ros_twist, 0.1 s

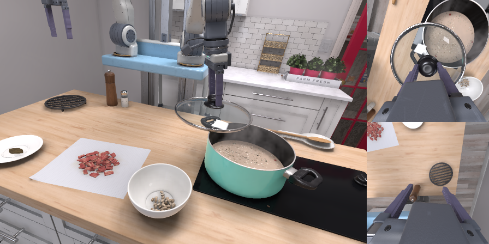R 579 -265 1238, 0 0 -100, -13 -99 0, 80. L 647 374 1117, -8 13 -99, 87 50 -1, 48. Camera 1221 440 1321, -85 -24 -46, -31 95 8

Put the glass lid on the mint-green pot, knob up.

right_twist: {linear: {x: 0.000, y: 0.000, z: 0.000}, angular: {x: 0.00, y: 0.00, z: 0.00}}
right_gripper: {position: 0.080}
left_twist: {linear: {x: 0.086, y: 0.219, z: -0.003}, angular: {x: 0.00, y: 0.00, z: 0.00}}
left_gripper: {position: 0.038}
